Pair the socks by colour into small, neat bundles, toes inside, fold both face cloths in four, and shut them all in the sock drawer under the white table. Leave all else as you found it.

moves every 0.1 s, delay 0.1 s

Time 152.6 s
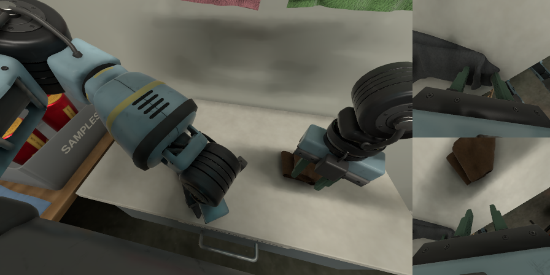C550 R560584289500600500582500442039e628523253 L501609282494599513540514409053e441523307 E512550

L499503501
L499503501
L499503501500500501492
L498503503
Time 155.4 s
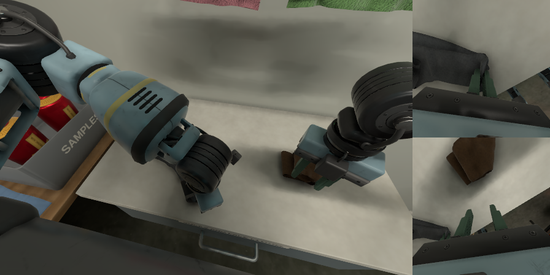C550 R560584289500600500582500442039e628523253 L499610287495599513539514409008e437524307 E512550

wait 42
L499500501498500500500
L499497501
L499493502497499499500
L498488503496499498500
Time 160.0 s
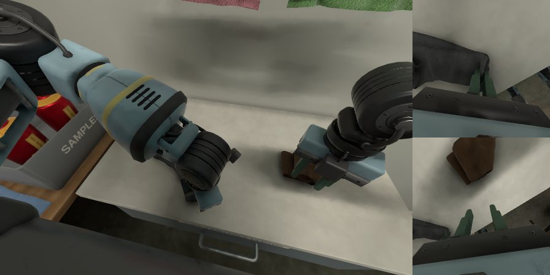C550 R560584289500600500582500442039e628523253 L499609287495599511539512409007e436524307 E512550

L497485506494499498500
L497485508493499497500
L495486510491499496500
L494486511490499496500
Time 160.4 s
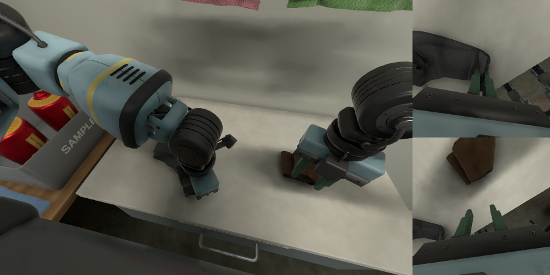C550 R560584289500600500582500442039e628523253 L498603290499600502541502409007e428523306 E512550

L493489513490499496500
L493491514489499495500
L492493515488499495500
L492494516488499495500e481509496
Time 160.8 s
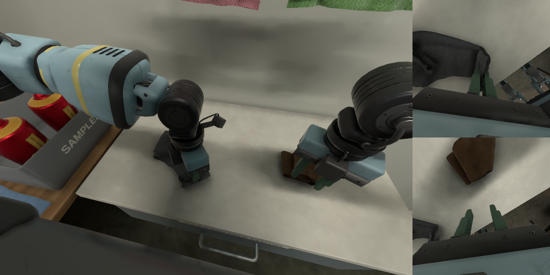C550 R560584289500600500582500442039e628523253 L494598296506599486542485411007e417525304 E512550

L492497516488499494500e482510496
L492500516488499494500
L492503516488499495500
L492506516489499495500
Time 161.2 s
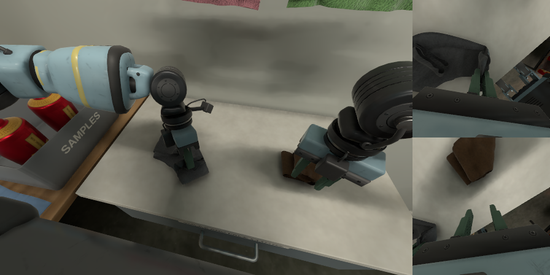C550 R560584289500600500582500442039e628523253 L491597303515594469541465416007e409530302 E512550

L493508515490499495500
L493510514490499495500
L494511512492499496500
L494512511494499497500
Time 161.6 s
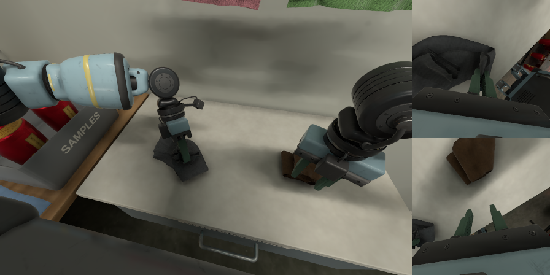C550 R560584289500600500582500442039e628523253 L487601309522586455539450423007e406538302 E512550

L496513510496499498500
L497512508496500498500
L498509505
L498506503498500499500
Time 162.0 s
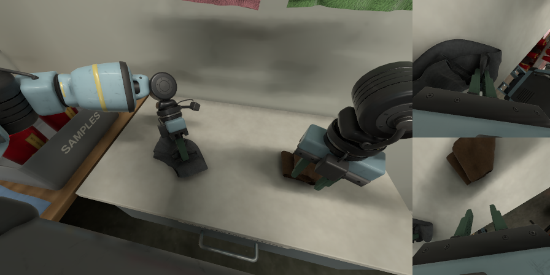C550 R560584289500600500582500442039e628523253 L486606313525582449538443427007e407543302 E512550

L499503501
hold
hold
hold
Le500495500
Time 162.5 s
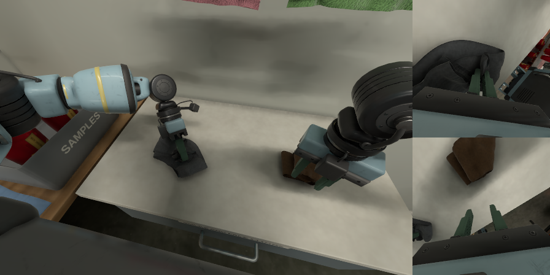C550 R560584289500600500582500442039e628523253 L485607313526582448538442427007e407545302 E512550

L501500500e504488502
Le505482502
Le506481502
Le506479501
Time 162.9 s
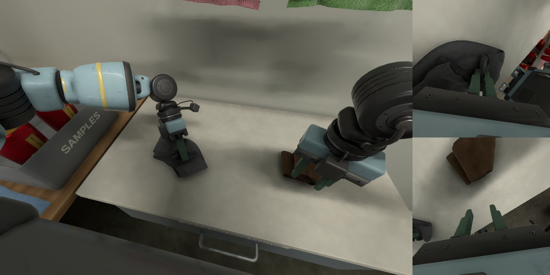C550 R560584289500600500582500442039e628523253 L485607313526582448538442428007e408540302 E512550

Le509480502
L501500501e508481501
Le507485501
hold
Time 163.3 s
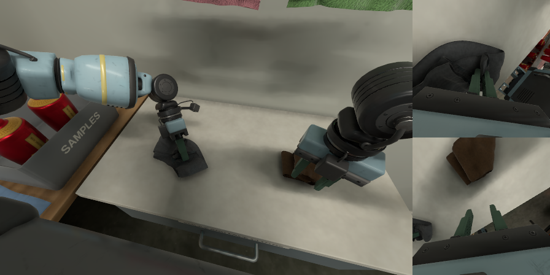C550 R560584289500600500582500442039e628523253 L485607313526582448538442428007e411531303 E512550

hold
hold
L500500500
L500499499500500500509
L501499498
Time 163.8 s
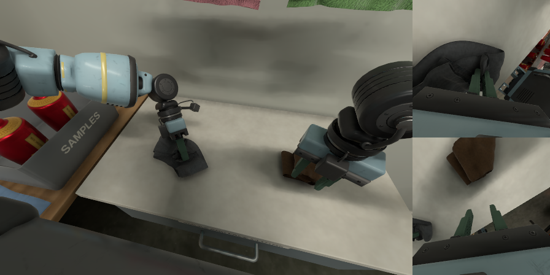C550 R560584289500600500582500442039e628523253 L485607313526582448538442428007e412530303 E512550

L502498497500500500514e497501500
Re500500500 L502497497e496504499
L501497497e495506499
L500497500e496504499
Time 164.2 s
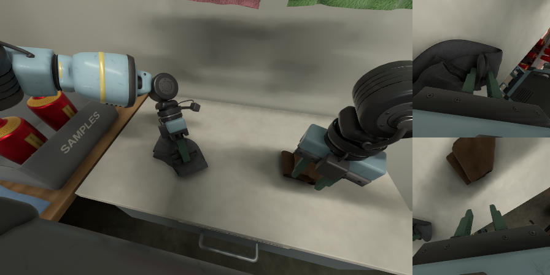C550 R560583289500600500582500442039e628523253 L486606312526582448538442428023e411530303 E512550

L499496502500499500500e496504499
L498492503501498500500e495497498
L498488504503497501503e494492497
L497482506504495502500e493485495
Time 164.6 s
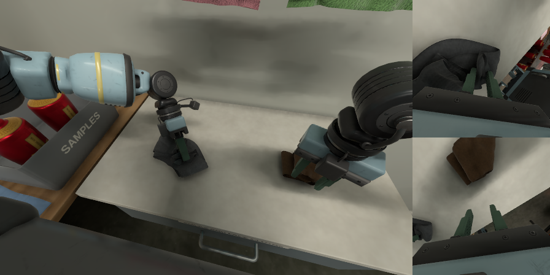C550 R560584289500600500582500442039e628523253 L486604313526582449539443428023e410531302 E512550

L496480509505493502505
L493485511506490503500
L489493512506487504503
L486498513505486504500
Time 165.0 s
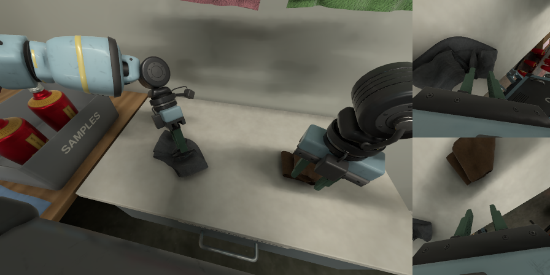C550 R560584289500600500582500442039e628523253 L484597316528587459549450428028e406525300 E512550

L483501513505485504503
L481501513505485504500
L479501513505485504504
L479502512505485504500
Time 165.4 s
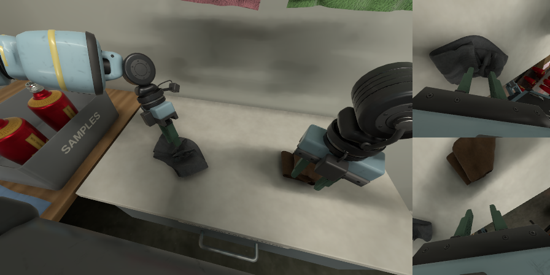C550 R560584289500600500582500442039e628523253 L476597322530591472566459438034e399522296 E512550

L479502512505485504503e481503489
L480502510505485504500e481506489
L482503509505485504503e485506491
L485504507505485504500e488503492
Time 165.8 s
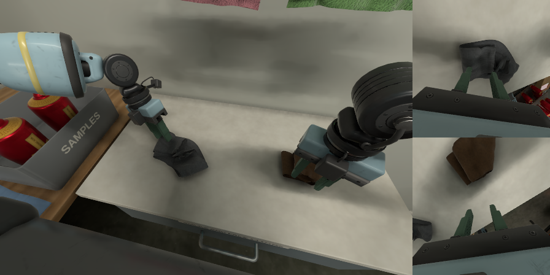C550 R560584289500600500582500442039e628523253 L467598326530594486581467452041e391523290 E512550

L488506506504486504500e491503494
L491511504503487504500e495503497
L494514503502489503503e497505499
L496511502502492502500e499504500
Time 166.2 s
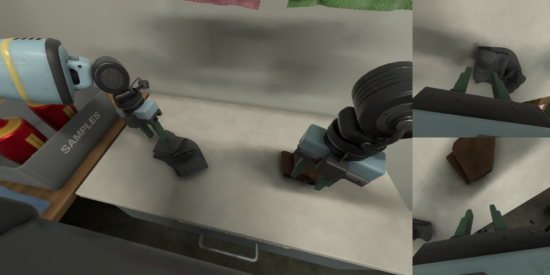C550 R560584289500600500582500442039e628523253 L462600329526597498592475469044e387524288 E512550

L498508500501495502500e498506500
Le499502500
hold
hold
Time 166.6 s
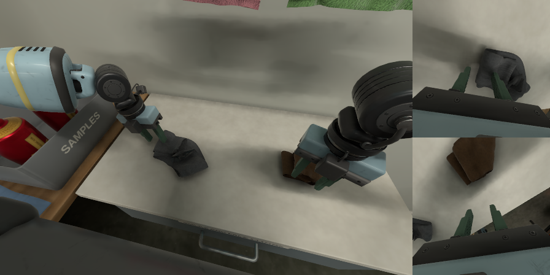C550 R560584289500600500582500442039e628523253 L461604329523597502594478476047e387526288 E512550

hold
L500503500
L501505499
L501507499
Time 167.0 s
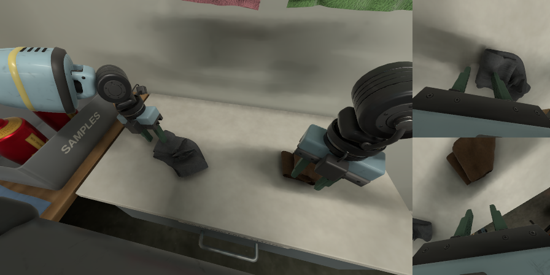C550 R560584289500600500582500442039e628523253 L461605329523597502594478476047e387526288 E512550

L501507499
L501506499
L501506499
L501504499
